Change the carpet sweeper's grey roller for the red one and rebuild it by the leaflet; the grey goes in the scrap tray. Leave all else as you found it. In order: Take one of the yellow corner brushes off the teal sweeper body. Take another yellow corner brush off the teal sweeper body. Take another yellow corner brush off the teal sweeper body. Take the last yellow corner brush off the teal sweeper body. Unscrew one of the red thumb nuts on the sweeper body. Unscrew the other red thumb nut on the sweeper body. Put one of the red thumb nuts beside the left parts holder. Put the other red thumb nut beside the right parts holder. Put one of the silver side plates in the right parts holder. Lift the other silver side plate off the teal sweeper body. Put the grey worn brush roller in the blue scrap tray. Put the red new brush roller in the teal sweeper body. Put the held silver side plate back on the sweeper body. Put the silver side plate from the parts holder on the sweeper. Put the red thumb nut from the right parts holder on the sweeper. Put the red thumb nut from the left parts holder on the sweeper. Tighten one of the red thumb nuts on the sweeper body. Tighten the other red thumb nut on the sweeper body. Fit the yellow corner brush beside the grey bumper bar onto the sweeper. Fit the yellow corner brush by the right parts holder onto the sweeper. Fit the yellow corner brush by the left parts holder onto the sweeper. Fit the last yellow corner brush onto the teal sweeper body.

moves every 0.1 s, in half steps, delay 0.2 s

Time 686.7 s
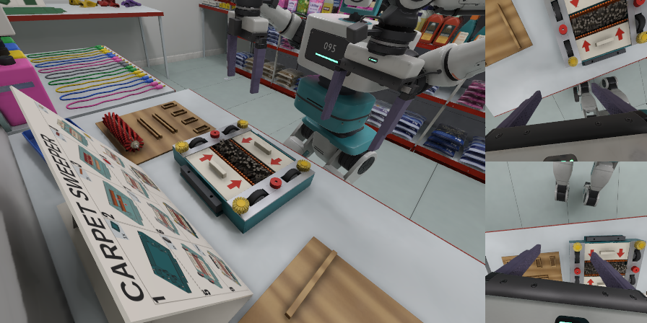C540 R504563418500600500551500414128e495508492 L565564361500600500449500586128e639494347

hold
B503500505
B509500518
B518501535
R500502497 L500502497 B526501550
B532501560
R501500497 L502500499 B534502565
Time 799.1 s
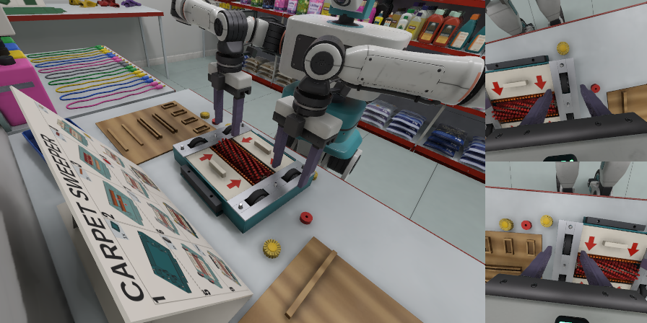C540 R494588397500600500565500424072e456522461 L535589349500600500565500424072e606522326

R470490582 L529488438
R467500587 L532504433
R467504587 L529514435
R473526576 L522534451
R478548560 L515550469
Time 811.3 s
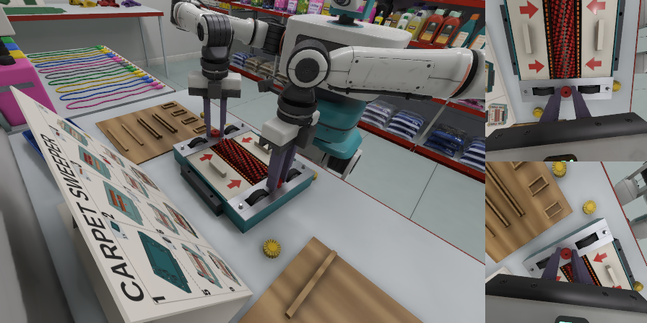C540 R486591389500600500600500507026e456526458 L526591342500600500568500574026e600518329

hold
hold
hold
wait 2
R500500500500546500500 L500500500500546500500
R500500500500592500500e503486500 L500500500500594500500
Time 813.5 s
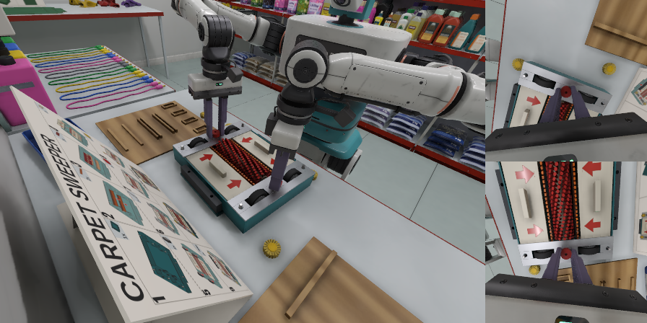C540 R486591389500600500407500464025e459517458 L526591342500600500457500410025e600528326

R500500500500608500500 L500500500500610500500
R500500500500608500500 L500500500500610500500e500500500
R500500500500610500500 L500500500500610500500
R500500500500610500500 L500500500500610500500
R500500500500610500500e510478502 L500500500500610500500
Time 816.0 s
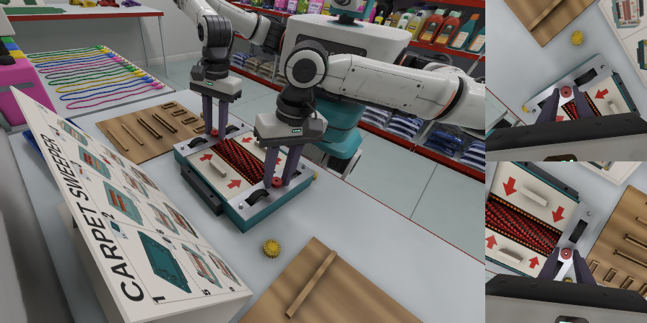C540 R486591389500600500408500539035e460514458 L526591342501600500406501465035e599529326

R500500500500392500500 L500500500500390500500e504486501
R500500500500392500500 L500500500501390501500
R500500500500390500500e497510500 L500500500500392500500
R500500500500390500500 L500500500500392500500
R500500500500392500500 L499500501500390500500
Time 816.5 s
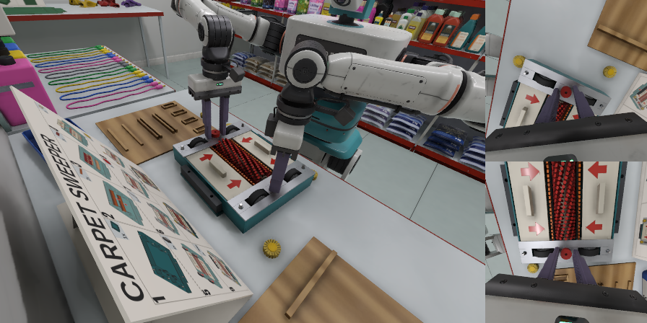C540 R486591389500600500420500440035e458519458 L526591342500600500483500401035e600527327

R500502500500392500500 L500500500500390500500
R500500500500390500500e499506499 L500500500500392500500
R500500500500390500500 L500500500499392501500
R500500500500392500500 L500498500499390501500e501480504
R500500500500392500500 L500500500500390500500
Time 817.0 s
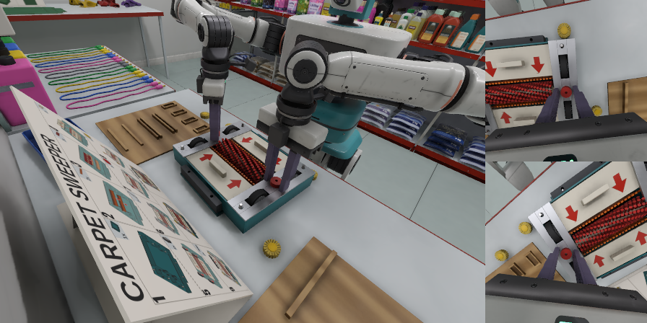C540 R486592389500600500511500401035e457522458 L526591342500600500576500435035e600524327

R500500500500390500500 L500500500500392500500
R500500500500390500500 L500500500500392500500
R500500500501392501500e499506499 L500500500500390500500
R500500500501398501479 L500500500500398500479
R500500500500436500500 L500500500500436500500
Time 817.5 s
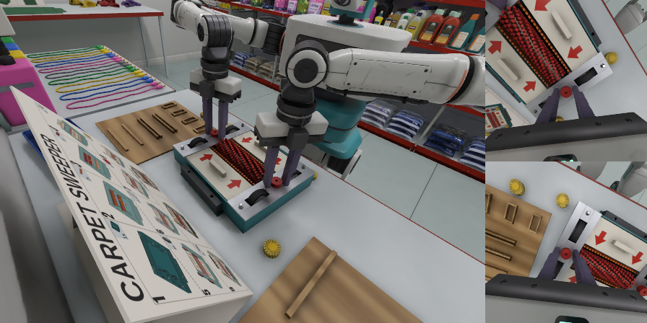C540 R486591389500600500591499459035e456526458 L526591342500600500595500533035e600520328

R500500500500476500500 L500500500500476500500
R500500500
hold
hold
hold
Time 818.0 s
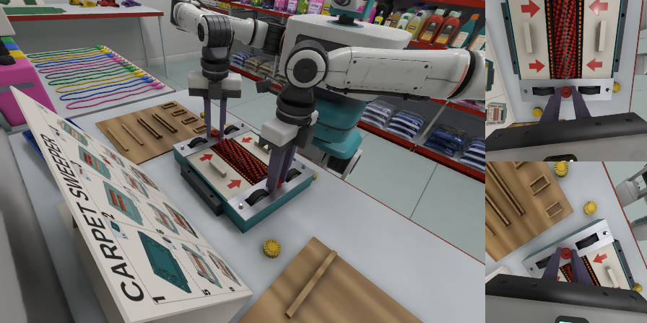C540 R486591389500600500600500508025e456527458 L526591342500600500567500574026e600519329

hold
R500500500500546500500 L501500499500546500500
R500500500500594500500e501488504 L501500499500592500500
R500500500500610500500 L500500500500608500500
R500500500500610500500 L500500500500610500500e499506499
R500500500500608500500 L500500500500610500500
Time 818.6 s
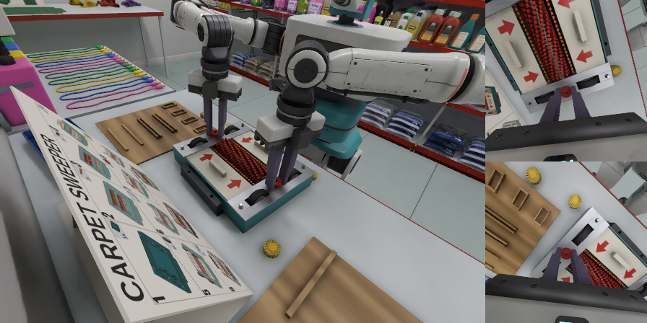C540 R486591389500600500593500463025e456525458 L526591342500600500593500538025e600520328

R500500500500608500500e504486499 L500500500500610500500
R500500500500610500500 L500500500500610500500
R500500500500610500500 L500500500500610500500
R500500500500610500500 L500500500500610500500
R500500500500610500500e506482500 L500500500500610500500
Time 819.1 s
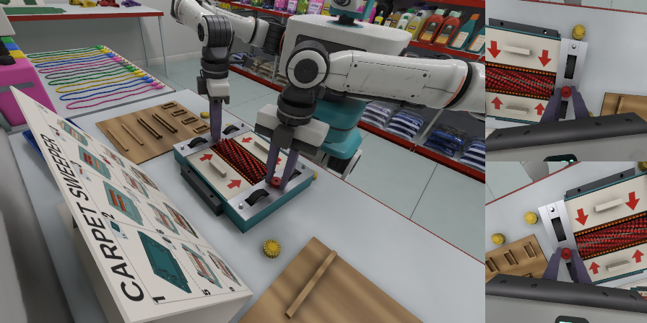C540 R486592389500600500516500401025e457522458 L526591342500600500579500439025e600523327

R500500500500610500500 L500500500500610500500
R500500500500610500500 L500500500499610499500
R500500500500610500500 L500500500499610499500
R500500500500610500500e506482500 L500500500500610500500
R500500500500610500500 L500500500500610500500
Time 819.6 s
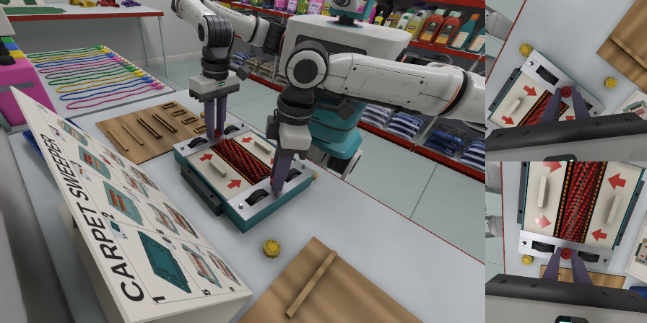C540 R486592389500600500422500437025e458519459 L526591342500600500487500401025e600527327

R500500500500610500500 L500500500500610500500e501504499
R500500500500610500500 L500500500500610500500
R500500500500610500500 L500500500500610500500
R500500500500610500500e508480500 L500500500500610500500
R500500500500610500500 L500500500500610500500
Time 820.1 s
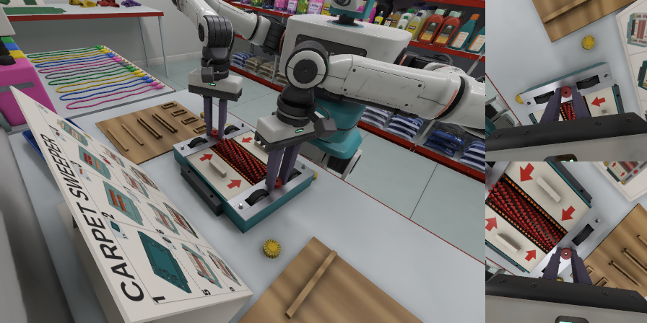C540 R486592389500600500406500535025e459515458 L526591342500600500408500461025e600529326

R500500500500610500500 L500500500500610500500
R500500500500610500500 L500500500500610500500
R500500500500610500500e510478502 L500500500500610500500e499500499
R500500500500610500500 L500500500500610500500
R500500500500610500500 L500500500500610500500
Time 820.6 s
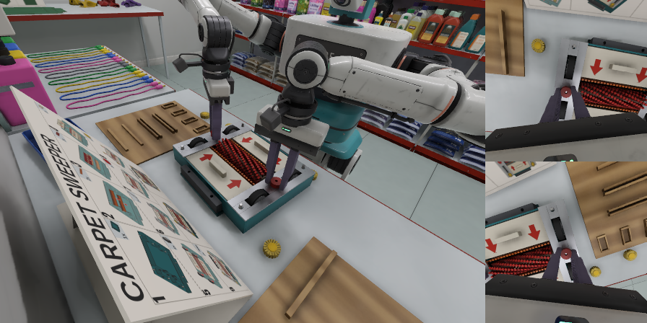C540 R486592389500600500484500599025e461510458 L526591342500600500420500560025e599532326

R500500500500602500510 L500500500499602499510
R500500500500564500500 L500500500499564499500
L500500500500522500500
hold
R500500500500488500500 L500500500500488500500
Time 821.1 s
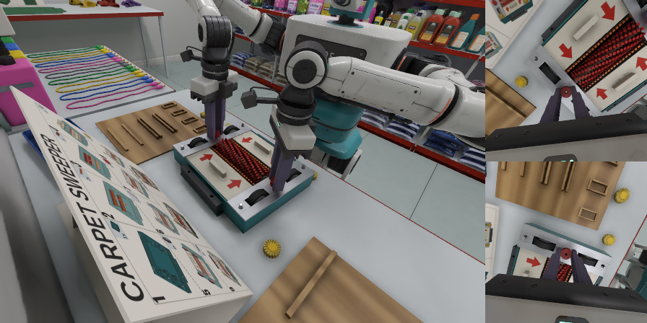C540 R486592389500600500560500580027e464505458 L526591342500600500488500599025e599533326

R500500500500450500500e497504503 L500500500500450500500
R500500500500410500500 L500500500500410500500
R500500500500394500500 L500500500500394500500
R500500500500392500500 L500500500500392500500
R500500500500390500500 L500500500500390500500e501486501
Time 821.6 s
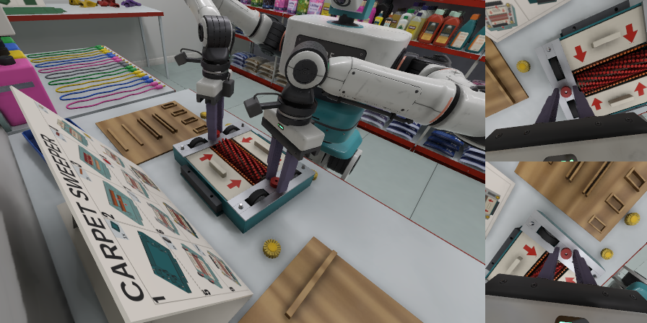C540 R486592389500600500518500598035e463507458 L526591342500600500445500584035e599533326

R500500500500390500500 L500500500500390500500
R500500500500392500500e493514501 L500500500500390500500
R500502500500392500500 L500500500500390500500
R501500499500390500500 L500500500500392500500
R500500500500390500500e494514503 L500500500500392500500
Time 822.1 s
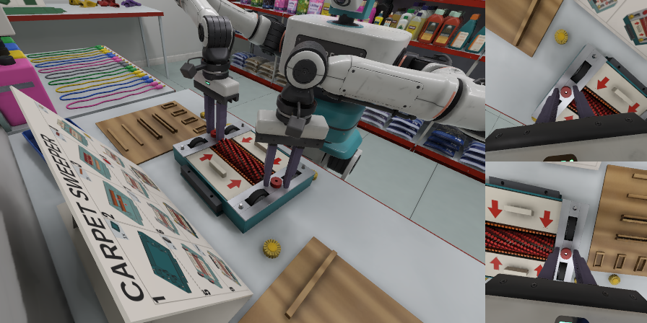C540 R486592389500600500424500565035e460512458 L526591342500600500400500495035e599530326

R500500500500392500500 L500500500500390500500
R500500500500392500500 L500498500500390500500
R500500500500390500500 L500498500499392501500
R500500500500390500500e496512501 L500500500499392501500e504486501
R500500500500390500500 L500502500500390500500
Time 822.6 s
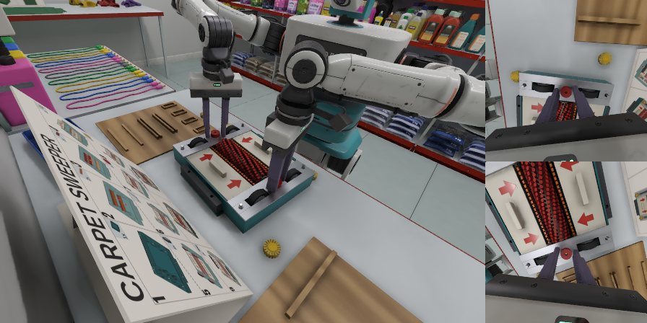C540 R486592389500600500409499458035e458518458 L526591342500600500463500407035e599528327

R500500500501392499500 L500500500501390501500
R500502500501392499500e497510497 L500500500500392500500
R500500500500390500500 L500500500500392500500
R500500500499390501500 L499500501500390500500
R500500500500392500500 L500500500500390500500
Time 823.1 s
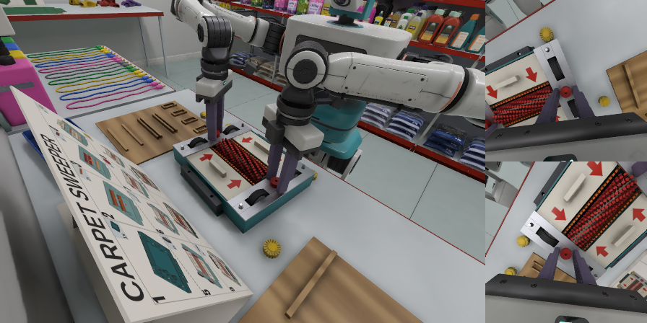C540 R486592389500600500480500402035e458521458 L526591342500600500552500415035e600525327

R500500500500392500500e499508499 L500500500500390500500
R499500501500390500500 L500500500500390500500e501482504
R500500500500390500500 L500500500500392500500
R500500500500392500500 L500498500500392500500
R500500500501392501500 L500500500500390500500
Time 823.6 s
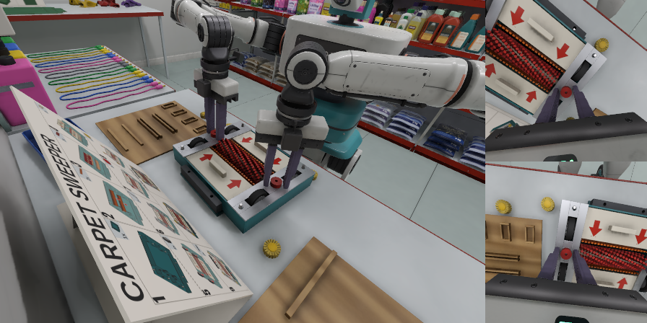C540 R486592389500600500574500433035e457524458 L526591342500600500600500503035e600522328

R500500500499398501479e500506497 L500500500500398500479
R500502500500434500500 L500500500500436500500
R500500500500476500500 L500500500500476500500
hold
hold
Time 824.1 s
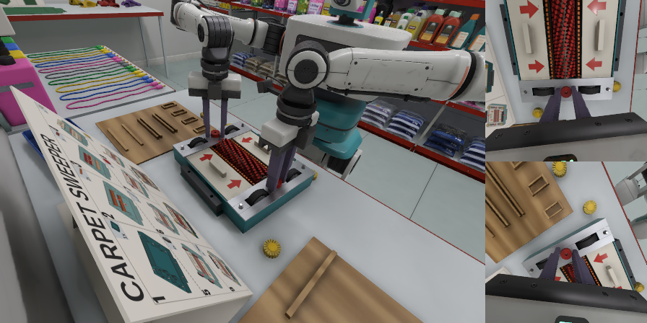C540 R486592389500600500600500507026e456526458 L526591342500600500567500574026e600519329

hold
hold
R500500500500546500500 L500500500500546500500
R500500500500592500500 L500500500500594500500
R500500500500608500500e503488500 L500500500500610500500
R500500500500610500500 L500500500500610500500
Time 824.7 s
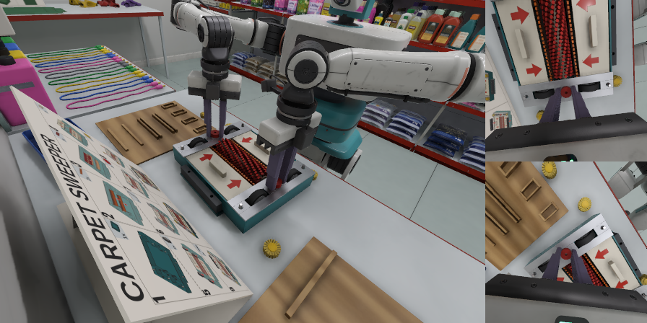C540 R486592389500600500599500484025e456526458 L526591342500600500583500556026e600520328

R500500500500610500500 L500500500500610500500
R500500500500610500500e503486500 L500500500500608500500e499506499
R500500500500610500500 L500500500500610500500
R500500500500610500500 L500500500500610500500
R500500500500610500500e504486501 L500500500500610500500
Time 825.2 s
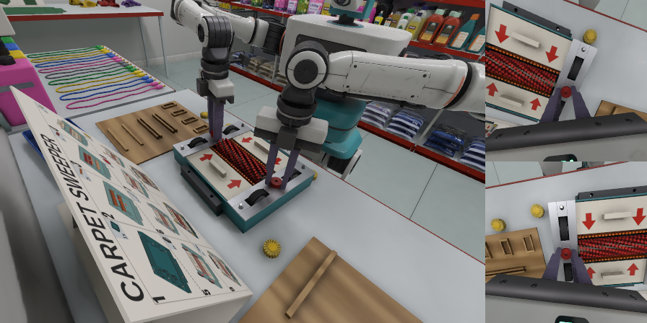C540 R486592389500600500536500407025e457523458 L526591342500600500590500457026e600523327

R500500500500610500500 L500500500500610500500
R500500500500610500500 L500500500500610500500
R500500500500610500500 L500500500500610500500
R500500500500610500500e506482500 L500500500500610500500
R500500500500610500500 L500500500500610500500
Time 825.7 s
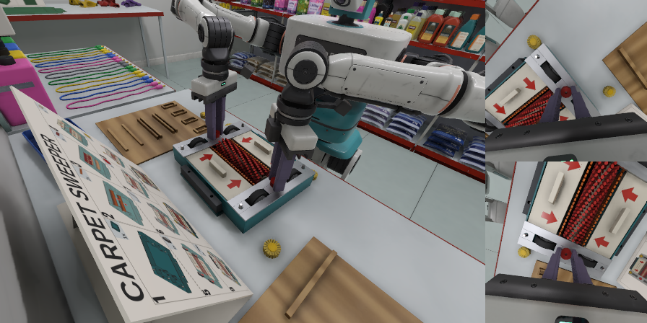C540 R486592389500600500437500422025e458520458 L526592342500600500508500400026e600527327

R500500500500610500500 L500500500500610500500e500500500
R500500500500610500500 L500500500500610500500
R500500500500610500500 L500500500500610500500
R500500500500610500500e507480502 L500500500500610500500
R500500500500610500500 L500500500500610500500
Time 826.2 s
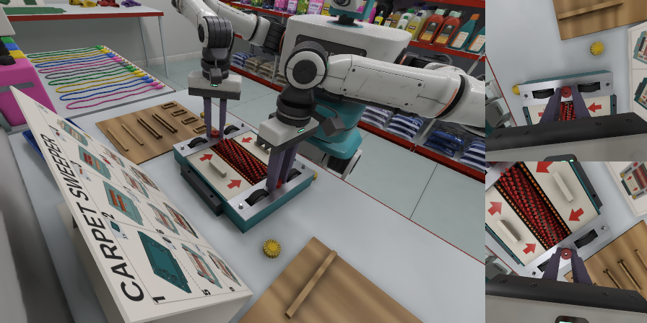C540 R486592389500600500401500515025e459516458 L526592342500600500418500443026e599528326

R500500500500610500500 L500500500500610500500
R500500500500610500500 L500500500500610500500
R500500500500608500500e508478500 L500500500500610500500
R500500500500608500500 L500500500500610500500
R500500500500610500500 L500500500500610500500
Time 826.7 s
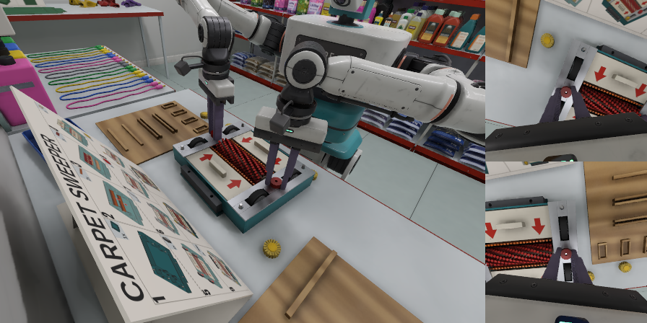C540 R486592389500600500464500593025e461512458 L526592342500600500409500542026e599531326

R500500500500610500500 L500500500500608500500
R500500500500602500510e513476499 L500500500500602500510
R501500499500564500500 L500500500501564499500
R501500499500524500500 L500500500501524499500
R500500500500502500500 L500500500500502500500
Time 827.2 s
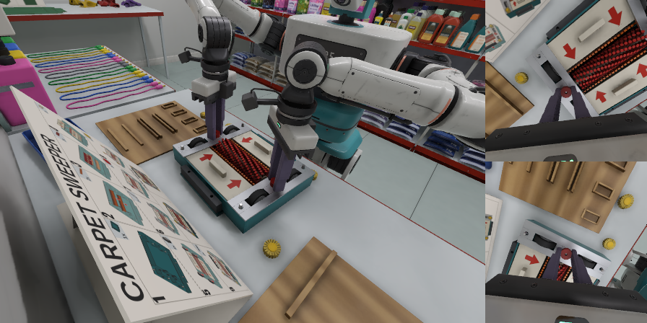C540 R486592389500600500556500583025e464506458 L526592342500600500484500599026e599533326

R500500500500488500500 L500500500500488500500
R500500500500450500500 L500500500500450500500
R500500500500410500500 L500500500500410500500e503492500
R500500500500394500500 L500500500500394500500
R500500500500392500500 L500500500500392500500
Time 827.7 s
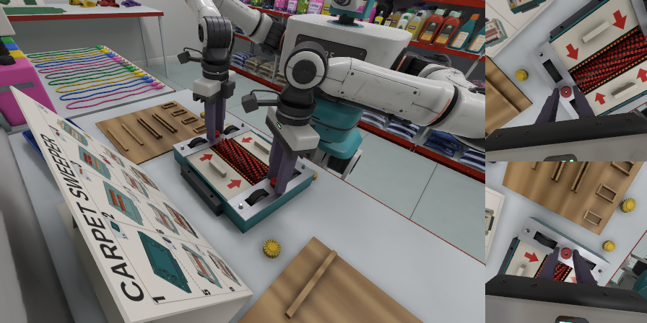C540 R486592389500600500537500593035e463506458 L526592342500600500463500593036e599533326

R500500500500390500500 L500500500500390500500
R500500500500390500500e493516504 L500500500500390500500e503488500
R500500500500392500500 L500500500500390500500
R500500500500392500500 L500500500500390500500
R500500500500390500500 L500500500499392501500
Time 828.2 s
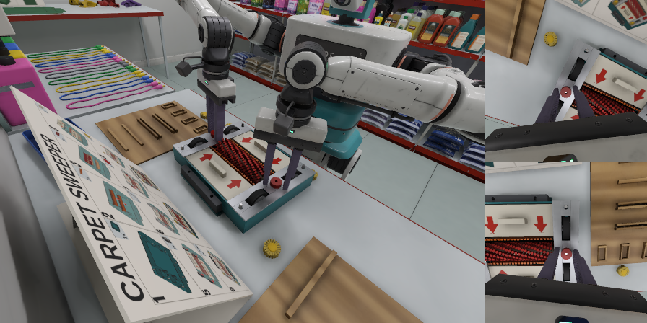C540 R486592389500600500439500579035e461512458 L526592342500600500401500516036e599531326

R500500500500390500500e494512503 L500500500499392501500
R500500500500390500500 L500500500500390500500
R500500500500392500500 L500500500501390501500
R500500500500392500500 L500500500500392500500
R500500500500390500500e497512500 L500500500500392500500e501486501
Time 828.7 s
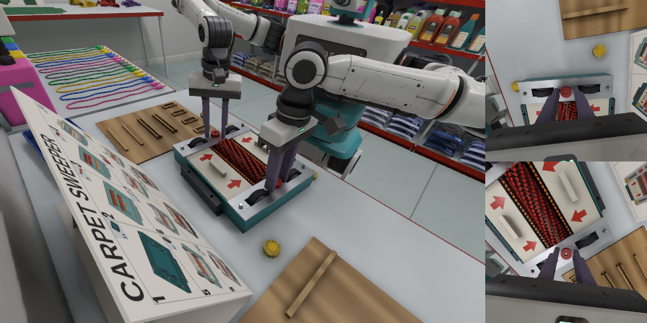C540 R486592389500600500401500488035e459516458 L526592342500600500437500423036e599529326

R500500500500390500500 L500500500500390500500
R500500500500392500500 L500500500500390500500
R500500500500392500500 L500500500500390500500
R500500500500390500500e499506499 L500500500499392501500
R500502500500390500500 L500500500499392501500
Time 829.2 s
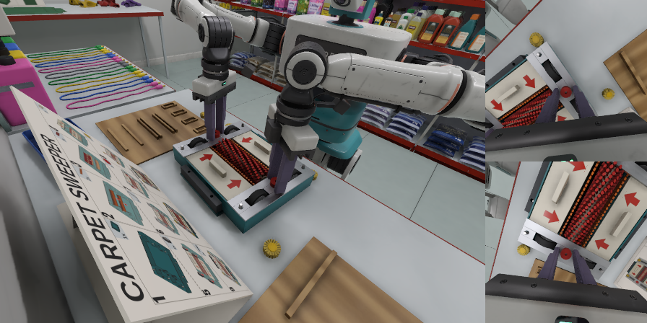C540 R486592389500600499460499408035e458521458 L526592342500600500534500406036e600526327

R500500500501392501500 L500500500500390500500
R500500500501392501500 L500500500500390500500e499484504
R500500500500390500500 L500498500500392500500
R500500500500390500500 L501500501500392500500
R500502500500390500500e499508499 L500500500500390500500
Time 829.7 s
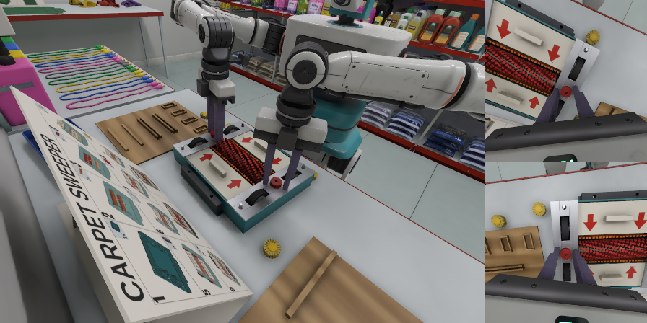C540 R486592389500600500559500419035e457524458 L526592342500600500598500482036e600523327

R500500500500392500500 L500500500500390500500
R500500500500400500465 L500500500500398500464
R500500500500436500500 L500500500500436500500
R500500500500476500500 L500500500500476500500
hold
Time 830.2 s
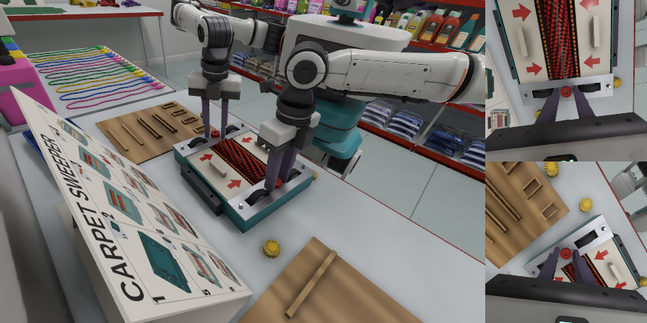C540 R486592389500600500600500503035e456527458 L526592342500600500570500571036e600520328

hold
hold
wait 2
R500500500501538501500 L500500500500546500500
R500500500501576501500e503486500 L500500500500592500500
R500500500500588500500 L500500500500606500500e500510497
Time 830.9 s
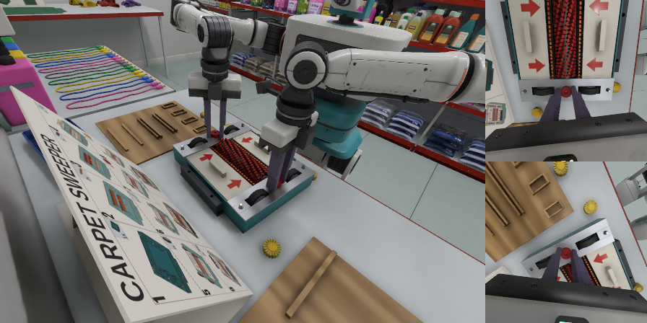C540 R486592389500600500600500507025e456527458 L526592342500600500567500574026e600520328

R500500500500590500500 L500500500500606500500
R500500500500590500500 L500500500500608500500
R501500501500590500500 L500500500500608500500
R501500501500590500500 L500500500500608500500
R501500501500590500500e504486499 L500500500500608500500
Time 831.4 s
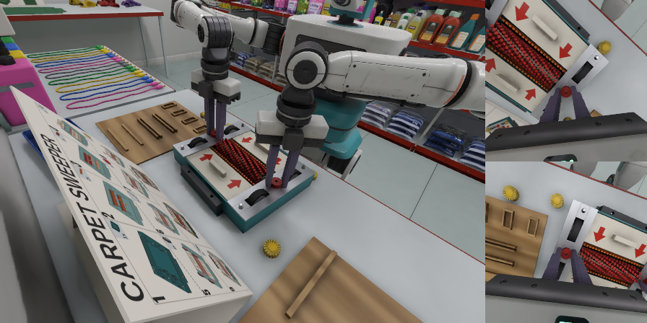C540 R486592389500600500575500434025e456525458 L526592342500600500599500489026e600523327

R500500500500590500500 L500500500500608500500
R500500500500590500500 L500500500500606500500e497504500
R500500500500590500500 L500500500500606500500
R501500499500590500500 L500500500500608500500
R501500499500590500500e503486500 L500500500499608499500
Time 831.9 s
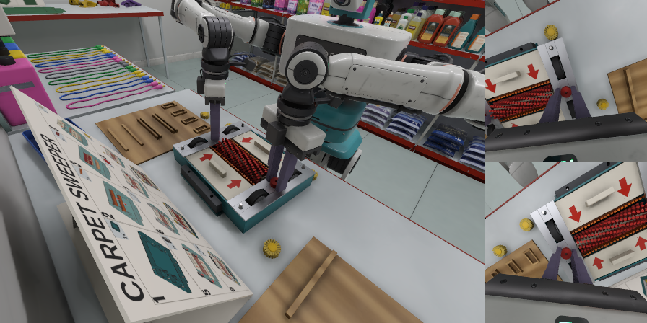C540 R486592389500600500499500400025e457522458 L526592342500600500542500409026e600526327

R501500499500590500500 L500500500499608499500
R501500499500590500500 L500500500500608500500
R501500499500590500500e504486501 L500500500500608500500
R501500499500590500500 L500500500500608500500
R501500499500590500500 L500500500500608500500
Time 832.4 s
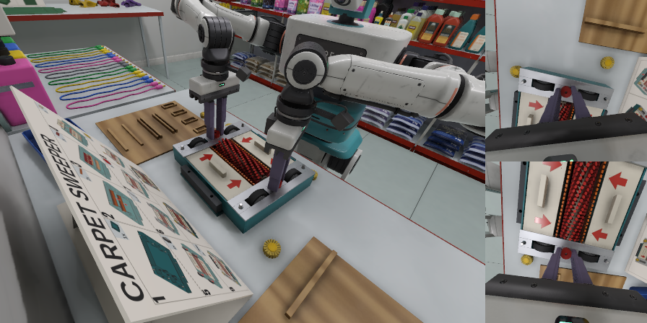C540 R486592389500600500424500435025e458519458 L526592342500600500445500417026e600529326

R501500499500590500500 L500500500500606500500
R501500499499590499500e506482503 L500500500500606500500
R501500499500590500500 L500500500500608500500
R500500500500592500500 L500500500500608500500
R500500500500592500500 L500500500500608500500e500500500
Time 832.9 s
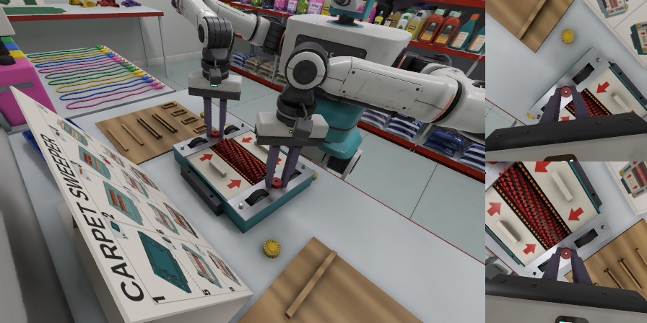C540 R486592389500600500401500515025e459515458 L526592342500600500400500503026e599531326

R499500499500586500500 L500500500500602500500
R499500499500556500500 L500500500500566500500
R499500499499524501500 L501500501499528499500
hold
hold
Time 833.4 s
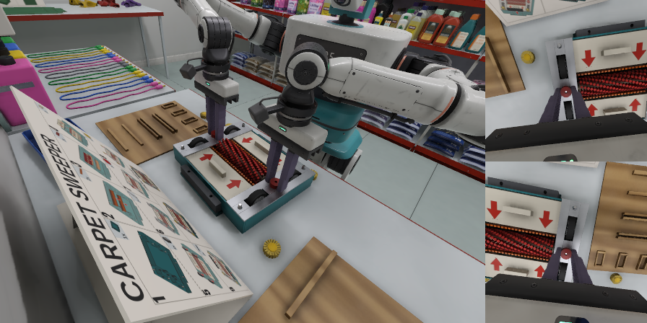C540 R487592389500600501435500576025e460513458 L526592342500600500437500578027e599532326

L500500500500532500500
L500500500500562500500
L499500501500572500500
L499500501500566500500
L499500501500540500500
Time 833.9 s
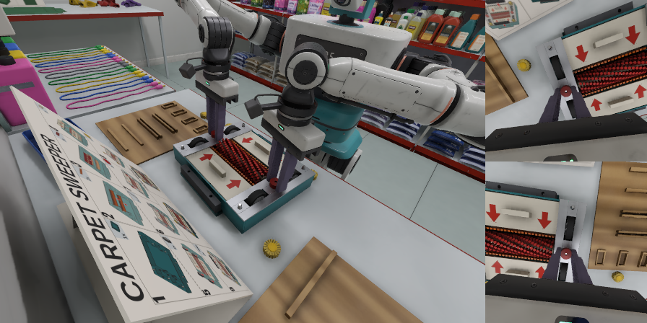C540 R487592389500600500437500577025e460513458 L526592342500600500458500591027e599533326

L499500501500514500500
hold
hold
R499500499500502500511 L500500503501502499511
hold
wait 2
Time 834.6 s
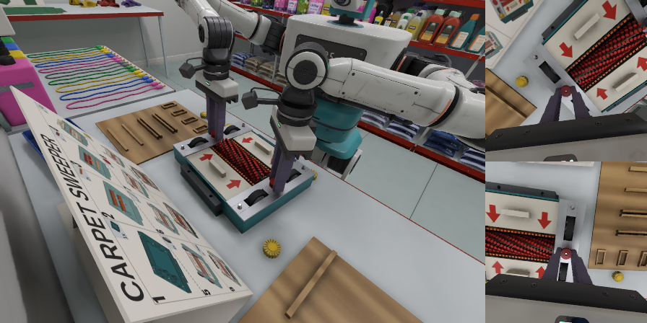C540 R487592389500600500437500578025e460513458 L526592342500600500487500599025e599533326

R500500500500502500500 L499500501
hold
hold
hold
R500482500 L500480500
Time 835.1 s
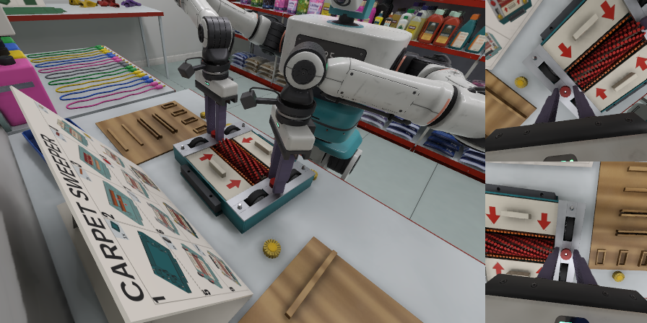C540 R486592389500600500438500579036e460512458 L526592342500600500488500599036e599533326

R498462507 L503462503500498500500
R491454531 L520456514499486501500
R483460561500498500510 L539462529500472500510
R476476584500496500500 L553476540500464500500
R473492596 L561492546500464500500e543486492
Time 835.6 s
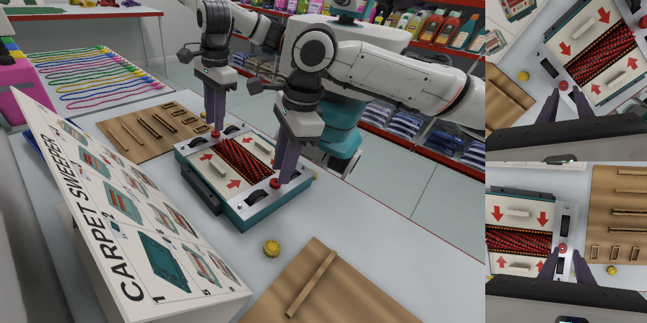C540 R484583396500600500438500578036e460510467 L531583346500600500477500597036e602529326

R471500600501498499500 L564500549500464500500
R470502601e500532606 L567502552501464499500
R470502601501498501500 L567504552501464499500
R470504599501496501500 L563510548501466499500
R473524590 L550532538501474499500
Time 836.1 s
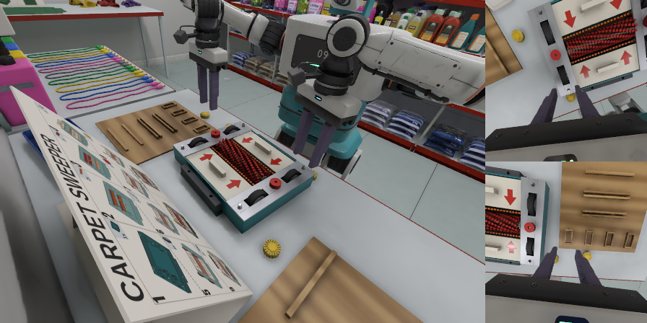C540 R477582420500600499436501577046e458516490 L546583358500600499449500586046e611527324

R478546575503498500500 L535552527501486499500
R487556544 L520554514501494499500
R497552517 L506542503
R500532503 L500524500
hold
